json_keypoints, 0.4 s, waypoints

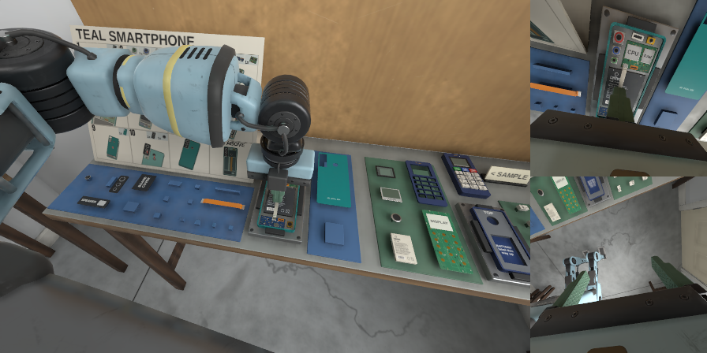R 286 -408 286, 0 0 -100, 0 -100 0, 110. L 480 69 32, 1 0 -100, 10 -99 0, 0. Base. Head 16 50. Camera 215 21 414, 62 18 -77, 28 -96 0
{"right": {"points": [286.2, -408.3, 405.8, 286.2, -343.3, 285.8, 286.2, -473.3, 285.8]}, "left": {"points": [479.5, 68.9, 152.2, 481.5, 59.5, 32.2, 479.4, 79.4, 32.3]}, "base": [0.0, 0.0, 0.000], "head": [0.279, 0.872]}

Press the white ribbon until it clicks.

{"left": {"points": [479.6, 69.0, 144.2, 481.6, 59.3, 24.2, 479.6, 79.2, 24.2]}}
